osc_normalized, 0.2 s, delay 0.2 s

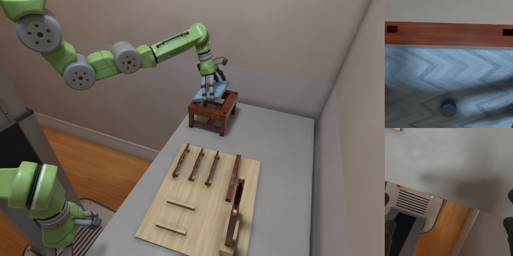R 441 -150 128, 0 1 -100, 39 -92 -1, 126, tips 18 -74 147, 18 74 147, -18 74 147, -18 -74 147. L 501 631 174, 35 1 -94, 4 -100 0, 126, tips 18 84 140, 18 -84 140, -18 -84 140, -18 84 140. Base. Camera 810 -264 735, -33 69 -64, 90 43 0

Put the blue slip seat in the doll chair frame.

[0.000, 0.000, 0.000, 0.000, 0.000, 0.000, -1.00, 0.000, 0.000, 0.000, 0.000, 0.000, 0.000, 0.000, 0.000, 0.000, 0.000, 0.000, 0.000, 0.009, -0.001, -0.040, -0.010, 0.114, 0.000, -1.00, 0.000, 0.000, 0.000, 0.000, 0.000, 0.000, 0.000, 0.000, 0.000, 0.000, 0.000, 0.000, 0.000, 0.000, 0.000]
